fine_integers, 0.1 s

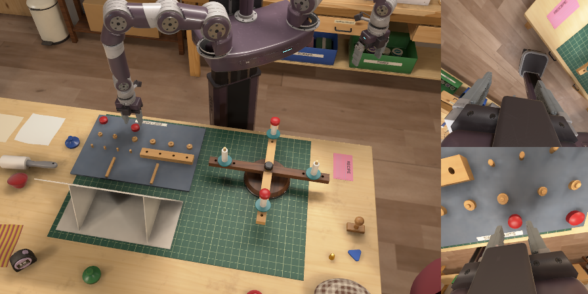R -19 -529 63, 0 1 -100, -57 -82 -1, 49. L 284 344 314, 0 0 -100, 0 -100 0, 94. Base. Camera 1168 -665 1311, -57 25 -78, 42 91 -1
-1880,-52916,6315,-29856,9333,56,4912,28386,34373,31371,-31410,3,14,9400,0,0,0

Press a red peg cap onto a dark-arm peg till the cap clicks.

-1954,-52871,4024,-29863,9336,64,4912,28381,34347,31377,-31415,2,17,9400,-7,-3,-2
